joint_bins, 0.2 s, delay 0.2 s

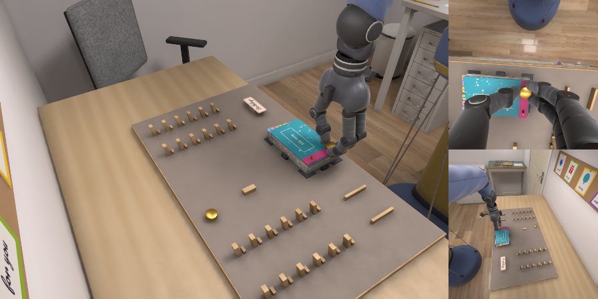R joints 114 26 -113 115 -71 14 86, 677 -60 73, 1 0 -100, -1 100 0, 11, tips 0 -17 176, 15 14 177, -15 20 179. Torso joints 619. Base. Camera 1160 328 571, -35 -66 -67, -87 50 -3

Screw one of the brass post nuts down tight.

128 128 128 128 128 128 128 33 128 126 128 128 130 128 128 130 128 128 128 128 128
